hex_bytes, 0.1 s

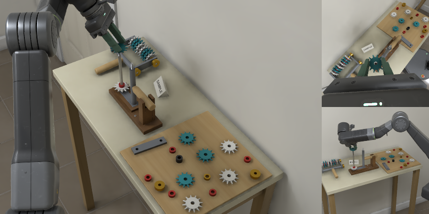R -131 886 1194, 53 84 -12, -21 0 -98, 35. Camera 1102, 0 70 72, 100 0 0

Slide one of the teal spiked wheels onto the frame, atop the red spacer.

7F0807816800800800C4E
